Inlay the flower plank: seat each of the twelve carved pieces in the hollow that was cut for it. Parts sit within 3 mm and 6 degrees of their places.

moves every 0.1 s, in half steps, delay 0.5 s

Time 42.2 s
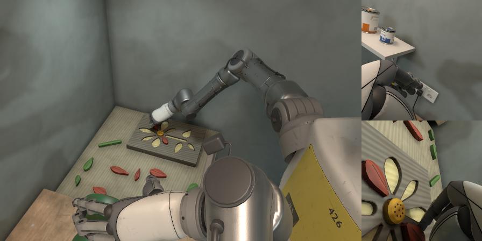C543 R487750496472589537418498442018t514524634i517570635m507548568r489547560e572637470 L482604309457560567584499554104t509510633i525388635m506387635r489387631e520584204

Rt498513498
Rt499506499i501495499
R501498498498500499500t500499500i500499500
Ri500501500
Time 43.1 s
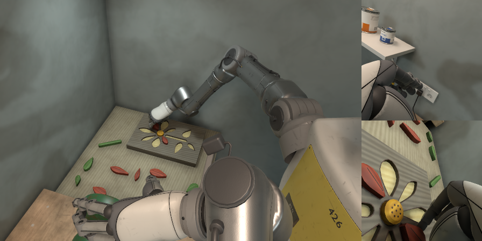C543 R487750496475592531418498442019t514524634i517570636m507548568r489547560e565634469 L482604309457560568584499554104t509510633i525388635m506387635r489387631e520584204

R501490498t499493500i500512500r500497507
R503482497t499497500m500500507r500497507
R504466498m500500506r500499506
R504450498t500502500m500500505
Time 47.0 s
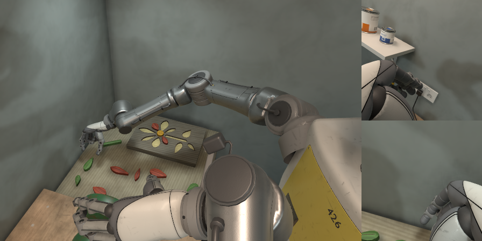C543 R422738441486589457405500531033t513517634i516585636m507547580r489544571e532653450 L482603309457560567584499554104t509510633i525388635m506387635r489387631e520584205

R492544485t501503500i500494500
R495538485t501504500i500494499
R499530486i500494500
R502522489t500504500i500495500
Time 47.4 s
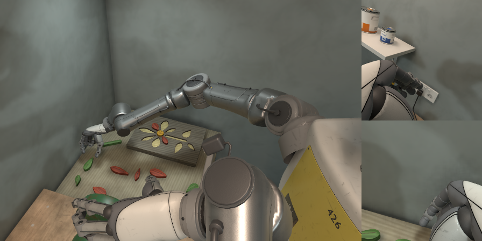C543 R421742439486589457405500531027t514520634i516579636m507547580r489544571e530656447 L482604309457560567584499554104t509510633i525388635m506387635r489387631e520584204

R501512493t500504500i500496500
Rt501504501i500501500
R503498497t500501500i500497499
Rt500505499i501492498m500500498r500500499
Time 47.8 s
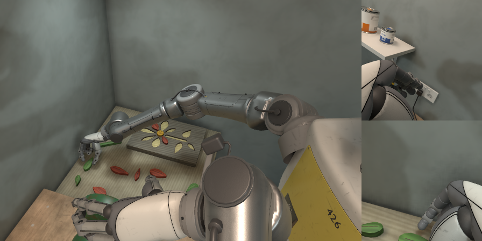C543 R418752436486589457405500531020t514523634i516572636m507547580r489544571e525662440 L481604309457560567584499554104t509510633i525388635m506387635r489387631e520584205

Rt501509498i502488497m500500496r500500497
Rt501511497i502489497
Rt501513497i502489497m500500497r500500497
Rt501512497m500500497r500500497
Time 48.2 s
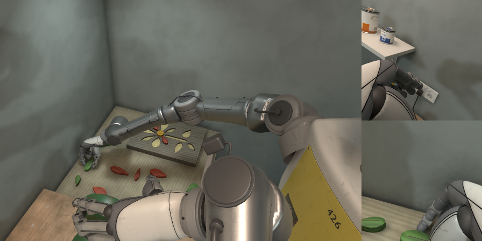C543 R418756435486589457405500531015t515526634i516568636m507547580r489544571e524665436 L482604309457560567584499554104t509510633i525388635m506387635r489387631e520584205

Rt501512498m500500497r500500497
R504486495t501512498i501488497m500500497r500500497
R504472495t501512498m500500497r500501497
R505452497t501512497m500500497r500501497
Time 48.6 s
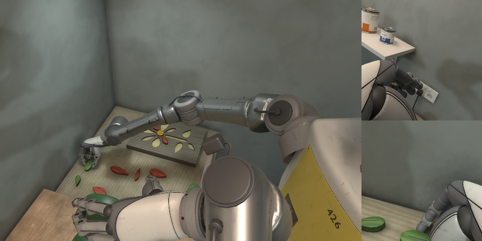C543 R418756435486589457405500531014t515527634i517566635m507547577r489544569e524665436 L482604309457560568584499554104t509510633i525388635m506387635r489387631e520584205

R505434497499498502500
R512424489499490502500t501512497m500500497r500501498e513450543
R522426477499478502500
R534444466498464499500e512466526
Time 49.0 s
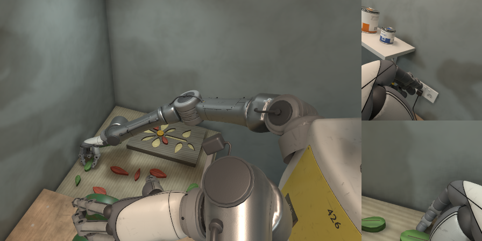C543 R418755435486589457405500531014t515527634i517566636m507548574r489544565e524665436 L482604309457560568584499554104t509510633i525388635m506387635r489387631e520584205

R545466454498448499500t501512497m500501498r500501499e509500508
R551482444496436499500
R557488440496428499500
R562494443496422499500t501512497
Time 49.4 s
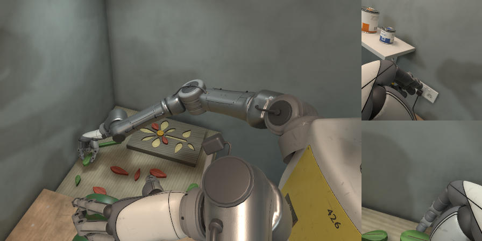C543 R418746435486589457405499530014t515527634i517566636m507548571r489545562e527657445 L482604309457560568584499554104t509510633i525388635m506387635r489387631e520584205

R566494451496420499500t501512497
R569496459494422498500t501512497
R571496469494422498500t501512497
R576496479495420496500t501512497
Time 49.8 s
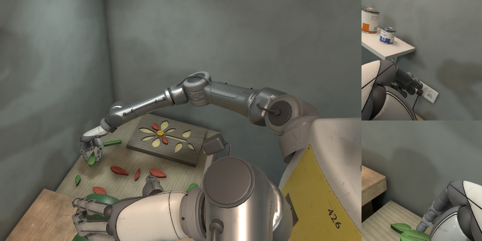C543 R427736427501589455400500497014t515527634i517566636m507549568r489546560e531654449 L482604309457560568584499554104t509510633i525388635m506387635r489387631e520584204

R579496491497422495500t501512497e450496457
R584496501497422495500t501512498e458494463
R588496515498422496500t501512498e470496474
R593496530498422496500t501512498e485498484
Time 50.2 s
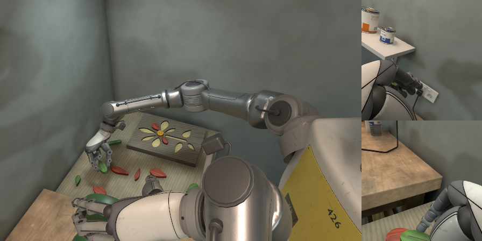C543 R441736418526588460416500446014t515527634i517566636m507549567r489546560e527658444 L482604309457560567584499554104t509510633i525388635m506387635r489387631e520584205

R598496542498422496500t501512497e496498499
R602496553500422494500t501512497
R607496566500422494500t501512497
R609500575500422494500t501512497
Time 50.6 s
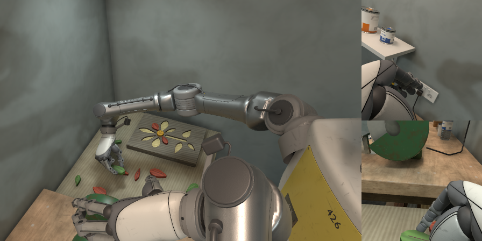C543 R455736417543587476451500413014t515527634i517566636m507549567r489546560e520658438 L482604309457560567584499554104t509510633i525388635m506387635r489387631e520584205

R613504587501422496500t501512497
R615510594501422496500t501512497
R617518598501424496500t501512497e560476549
R608524593501432496500t501512497
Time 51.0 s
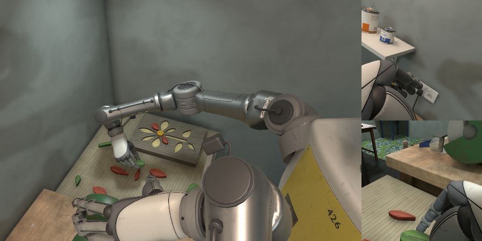C543 R476736427551586506510501401014t515527634i517566636m507549567r489546560e522656441 L482604309457560568584499554104t509510633i525388635m506387635r489387631e520584205

R592524580501444496500t501512498
R567522557500458497500t501512498
R539516534501474498500t501512498
R519508514501488498500t501512497
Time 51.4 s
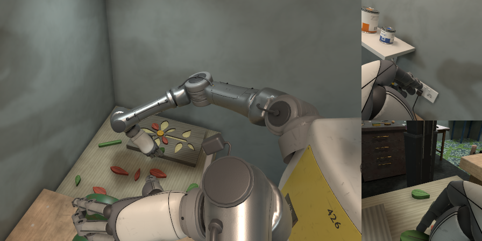C543 R496737443544585530555501417014t515527634i517566636m507549567r489546560e534653451 L482604309458560568584499554104t509510633i525388635m506387635r489387631e520584205

Rt501512497
Rt501512497
Rt501512497
Rt501512497
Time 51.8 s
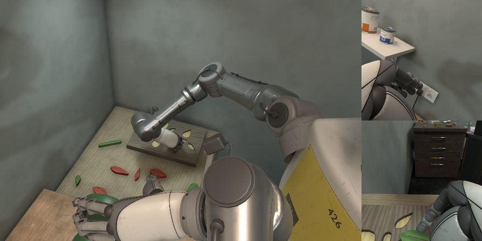C543 R516742463526584548587500452014t515527634i517566636m507549567r489546560e545648459 L482604309457560568584499554104t509510633i525388635m506387635r489387631e520584204

R504502498500502500500t501512497
R504510498497508500500t501512497
R504514495497510500500t501512498
R503514497t501512498
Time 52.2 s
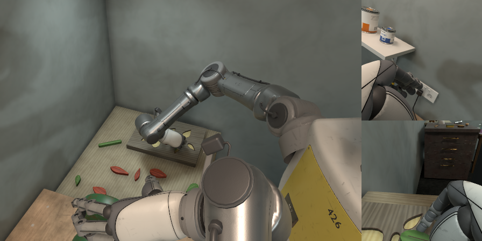C543 R518744466524583550590500456014t515527634i517566636m507549567r489546560e547648460 L481604309457560568584499554104t509510633i525388635m506387635r489387631e520584204

R503512497t501512497
R501508498499500502500t501512497
R503506497496500502500t501512497
R503504497495500503500t501512497
R501502498495500503500t501512497
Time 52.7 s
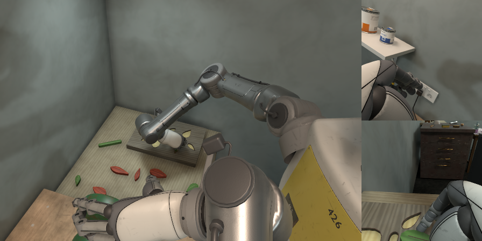C543 R519745465526584548588499453014t515527634i517566636m507549567r489546560e546650459 L482604309457560568584499554104t509510633i525388635m506387635r489387631e520584204

R503500500492500503500t501512497
R503500500490500505500t501512498i502488496
R503500500490500505500t501512498
R503498500492500503500t501512497
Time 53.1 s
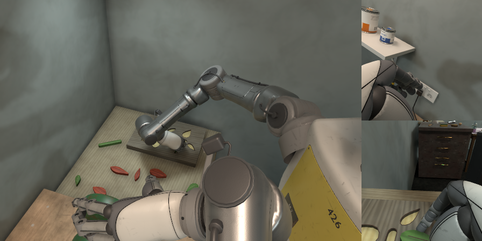C543 R519748465527584546588499452014t515527634i517566636m507549567r489546560e546652458 L482604309457560568584499554104t509510633i525388635m506387635r489387631e520584204

R503498500t501512497
Rt501512497
Rt501512498
Rt501512498
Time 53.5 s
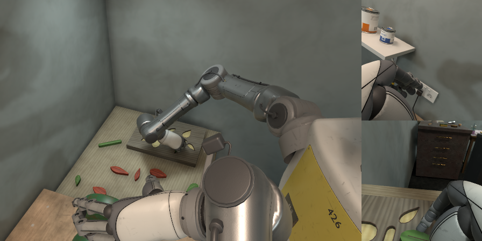C543 R519749465524588542588499452014t515527634i517566636m507549567r489546560e547651459 L482604309457560568584499554104t509510633i525388635m506387635r489387631e520584204

Rt501512498
Rt500510498i501491497
Rt500504499i500497499
R503498500499500502500t500499500i500501500
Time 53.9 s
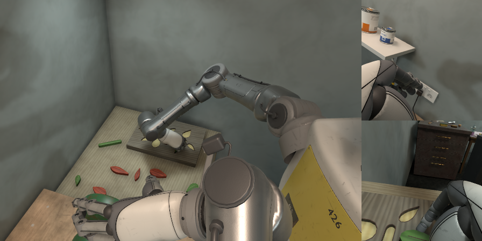C543 R519749465523589538588498452014t515527634i517566636m507549567r489546560e548650460 L482604309457560568584499554104t509510633i525388635m506387635r489387631e520584204

hold
Rt500499500
Rt500499500i500501500
Rt500497500i500502500
Rt499493500i500508500m500500502r500499503
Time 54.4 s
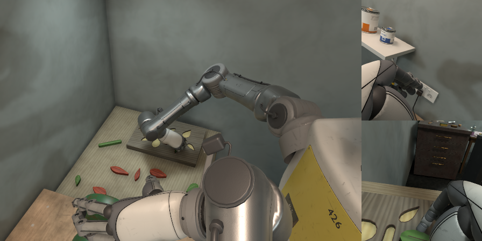C543 R519749465523589539588498452015t515527634i517566636m507549567r489546560e548650460 L482604309457560568584499554104t509510633i525388635m506387635r489387631e520584204

R501496498i500508500m500496505r500499506
R501488498t499494500m499500507r500499506
R501478498t500498500m499500507r500499506
R500466494t500502500m500500507r500499505
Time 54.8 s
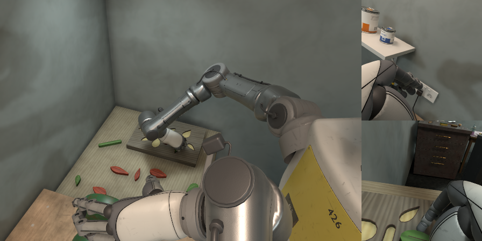C543 R519749465522590538588499452017t514525634i517568636m507549567r489546560e549650460 L482604309457560568584499554104t509510633i525388635m506387635r489387631e520584204

R494458489500498500500t501504500m500500505r500499504
R474460472497494500500t501504500
R451468453495492503500t501504500m500500502
R428482430493490505500m500500501
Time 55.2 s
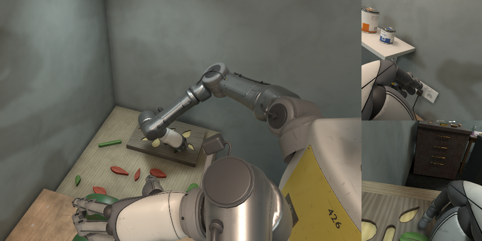C543 R519749465522590538588498452026t513519634i517576636m507546572r489545566e549649460 L482604309457560568584499554104t509510633i525388635m506387635r489387631e520584204

R411492416492486503500
R401502407492484503500
R399508403492484503500e413534433
R399516403490484505500e405524423
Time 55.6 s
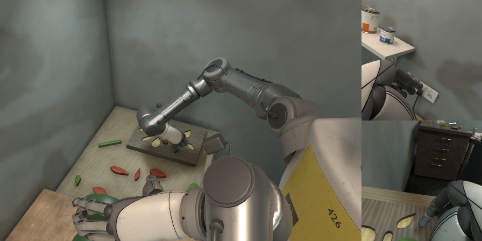C543 R516741463521590538589498454024t514522634i517577636m507547579r489544571e548645462 L482604309457560568584499554104t509510633i525388635m506387635r489387631e520584204

R402520408490484505500e410526415
R417522418493486505500
R437524435495488503500
R460520460
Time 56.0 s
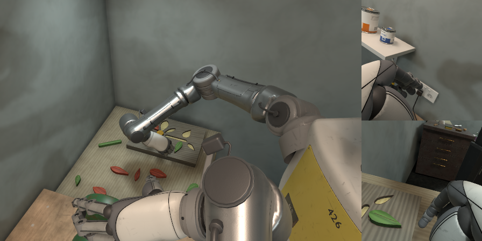C543 R498740447516593534593498462022t514524634i517577636m507547580r489544571e537651454 L481604309457560567584499554104t509510633i525388635m506387635r489387631e520584204

R483514480497496503500
R495504493
hold
R504498498
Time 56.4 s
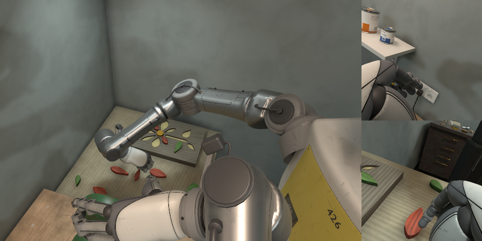C543 R478744428510595530596498472021t514524634i517577636m507547580r489544571e519657438 L481604309457560567584499554104t509510633i525388635m506387635r489387631e520584205

hold
Ri499497499
R504508501t501504500i500494499
R506520505i500494500
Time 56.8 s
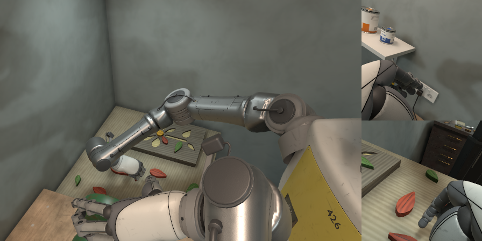C543 R472748422508596528597499476021t514524634i517577636m507547580r489544571e515660431 L482604309457560567584499554104t509510633i525388635m506387635r489387631e520584205

R509528508500502500500t501504500
R509528508t501504500i500496500
R508522507i500495500
R504514501t500504500i500495500
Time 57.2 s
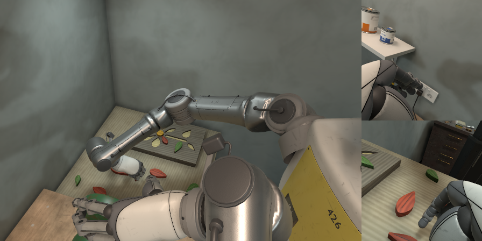C543 R472748422508596528597499476021t514524634i516577636m507547580r489544571e515660431 L482604309457560567584499554104t509510633i525388635m506387635r489387631e520584205

Rt500504500i500495500
R503500500t501504500i501494500
Rt499500500i500498500
Rt500504499i501495498m500500499r500500499
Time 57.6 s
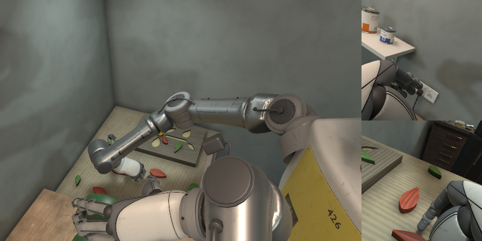C543 R473753424508596528597499475014t515529634i517571636m507547580r489544571e515663429 L482604309457560567584499554104t509510633i525388635m506387635r489387631e520584205

Rt500509497i501491496m500500497r500500497
Rt501512497i502489496m500500496
Rt501511497r500500497
R503496497t501511497m500500497r500500497
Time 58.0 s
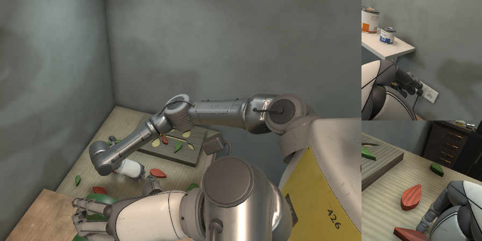C543 R473756424508596528597499475008t516532634i517566636m507547580r489544571e515664427 L482604309457560568584499554104t509510633i525388635m506387635r489387631e520584205

R503488497t501511497m500500497r500500497
R504476498t501511497m500500497r500500497
R503456500t501511497m500500497r500501497
R504440498
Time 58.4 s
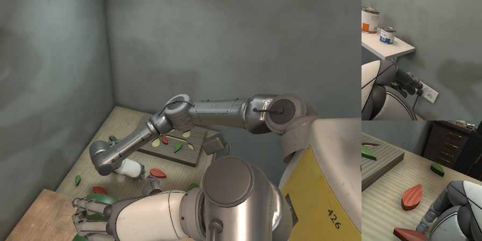C543 R473756425508596528597499475007t516533634i517564635m507547577r489544569e515664427 L482604309457560567584499554104t509510633i525388635m506387635r489387631e520584205

R501430498t501511497m500500497r500501497e499458528
R501430498e491446526
R501438498t501511497m500500497r500501498e489452519
R503454500e490462512
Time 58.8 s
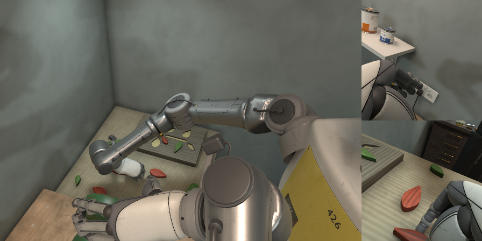C543 R473755424508596528597499475006t516533634i517564635m507547574r489544565e516663429 L482604309457560568584499554104t509510633i525388635m506387635r489387631e520584205

R503472500t501511497m500501498r500501499e487472502
R501486498e490482497
R503492497e490492494
hold
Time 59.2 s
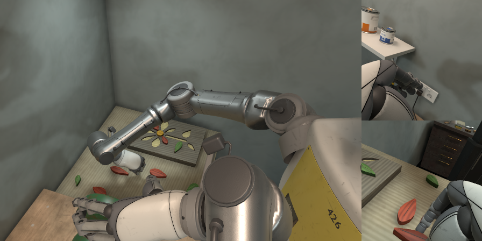C543 R473741424507596528597500475006t516533634i517564635m507548570r489545561e516654436 L482604309457560568584499554104t509510633i525388635m506387635r489387631e520584205

hold
hold
R501498498
R498500493500502500500
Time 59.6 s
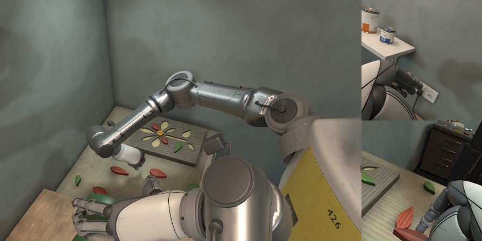C543 R473735424508596528597499475007t516533634i517564635m507548568r489546560e515647439 L482604309457560568584499554104t509510633i525388635m506387635r489387631e520584205

R493500483500506500500e492516482
R484502473500510500500e489526472
R476506464499516502500e487538463
R471506451499522502500e481542452
R465504443499530502500e479544442
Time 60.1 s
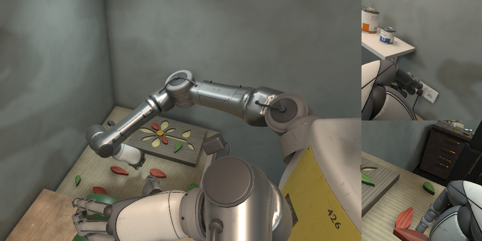C543 R473734424508596528597499475007t516533634i517564635m507549568r489546560e515647439 L482604309457560568584499554104t509510633i525388635m506387635r489387631e520584205

R457502439499540502500e477542435
R454498440497552503500e477538435
R453492444497560503500e481532442
R457486452499568504500e490526457
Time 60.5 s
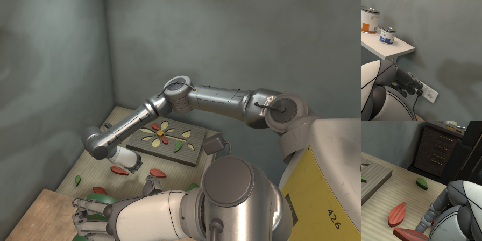C543 R470735419510596527595499468007t516533634i517564635m507549568r489546560e513651434 L482604309457560567584499554104t509510633i525388635m506387635r489387631e520584205

R459482465499574504500e501524474
R463478481499580504500e515526495
R467478495499584504500e532536512
R471476512499586504500e550542522
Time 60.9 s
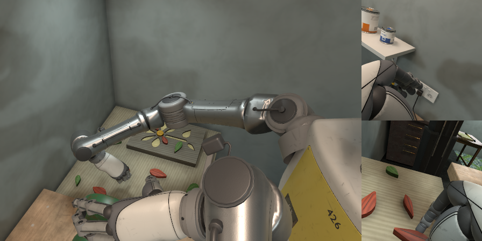C543 R461736407517596521582499443007t516533634i517564635m507549568r489546560e509660423 L481604309457560567584499554104t509510633i525388635m506387635r489387631e520584205

R477476527500590506500e564554526
R484476547500596506500e578564523
R492478567502604507500e593574514
R503480592502612507500e602578504
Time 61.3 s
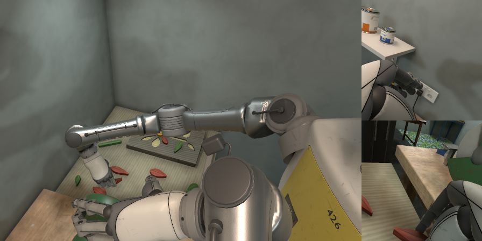C543 R452734399524597510542499409007t516533634i517564635m507549568r489546560e510665418 L482604309457560568584499554104t509510633i525388635m506387635r489387631e520584205

R520484618503622505500e611582490
R542492644505628504500e615580477
R566498662507628504500e611570469
R588502668507622504500e604558465
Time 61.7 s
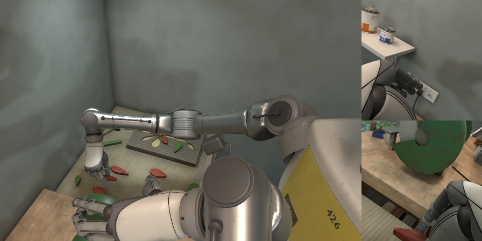C543 R446729403523597494479499402007t516533634i517564635m507549568r489546560e523676423 L482604309458560568584499554104t509510633i525388635m506387635r489387631e520584205

R609504665507612501500e592548466
R624508657507604501500
R633508646508596499500
R637506632507588498500
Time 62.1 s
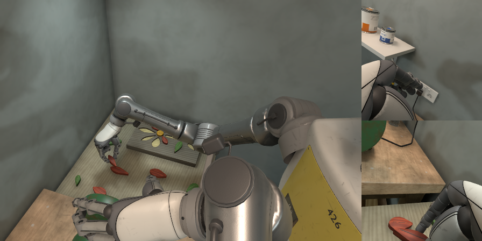C543 R449727426510598481413499451007t516533634i517564635m507549568r489546560e545693422 L482604309458560568584499554104t509510633i525388635m506387635r489387631e520584205

R638502613505578497500
R628500594505568497500e543510481
R609496573505554497500e536506489
R585494552505538497500
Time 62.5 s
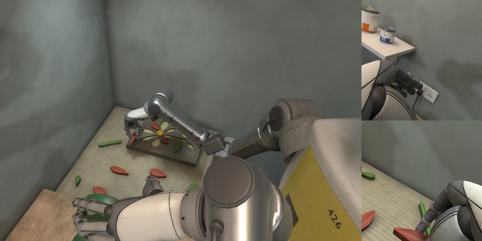C543 R469729460493598482405499531007t516533634i517564635m507549568r489546560e566704415 L482604309458560568584499554104t509510633i525388635m506387635r489387631e520584205

R552494532504524498500
R522494514
R506494502
hold
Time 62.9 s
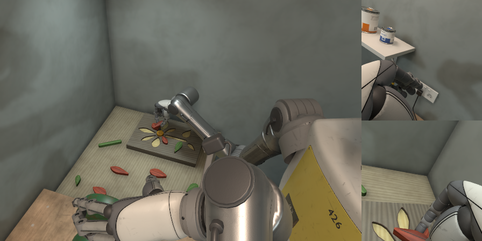C543 R497731485487599490437500577007t516533634i517564635m507549568r489546560e577707410 L482604309457560568584499554104t509510633i525388635m506387635r489387631e520584205

hold
hold
hold
hold
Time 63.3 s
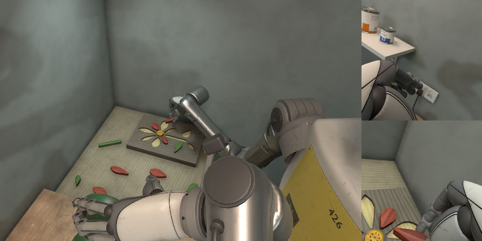C543 R509731493486599494453499588007t516533634i517564635m507549568r489546560e580708409 L482604309457560568584499554104t509510633i525388635m506387635r489387631e520584205

R500496500
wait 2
R503496500t503511497i501491497
hold
R503502500
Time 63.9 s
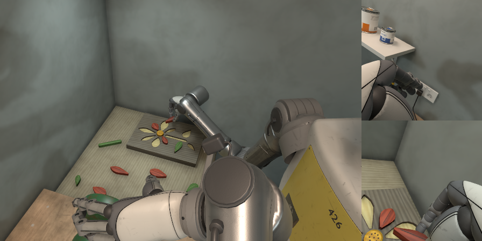C543 R509731493486599494453499588007t516533634i517564635m507549568r489546560e581708409 L482604309457560568584499554104t509510633i525388635m506387635r489387631e520584205

R504512498
R503524500500502500500
R503534500
R503540500500502500500
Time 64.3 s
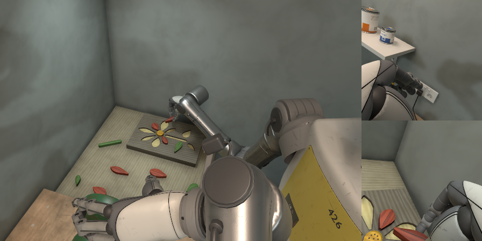C543 R508731493486599494453499588007t516533634i517564635m507549568r489546560e580708409 L482604309457560568584499554104t509510633i525388635m506387635r489387631e520584205

R504544501
R503540500
R501530498500500500500
R501520498
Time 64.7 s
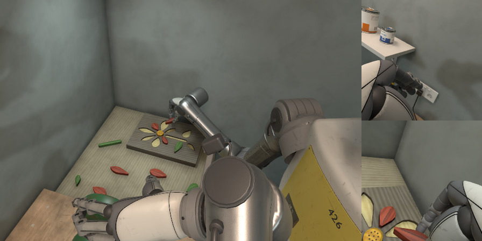C543 R509735493487599494453499589007t516534634i517565635m507549568r489546560e581708409 L482604309457560568584499554104t509510633i525388635m506387635r489387631e520584205

R501514498
R503512497
R501508498500500503500
R501506498499500504500
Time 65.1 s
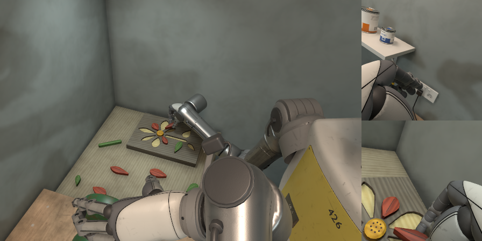C543 R509744494487599494454499589007t516534634i517565635m507549568r489546560e581708407 L482604309457560568584499554104t509510633i525388635m506387635r489387631e520584205

R504504498496500507500
R504504498495500509500
R504504501494500510500
R504502501492500512500
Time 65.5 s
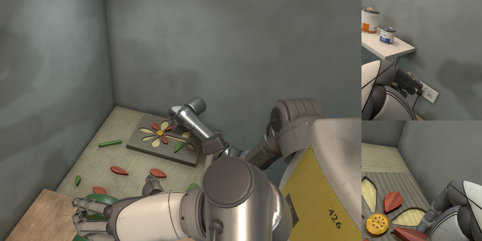C543 R509747493487599494454499589007t516534634i517565635m507549568r489546560e581709406 L482604309457560568584499554104t509510633i525388635m506387635r489387631e520584205

R506502500492500512500
R506500500494500510500
R503498500498500506500t503511497i501490497
hold
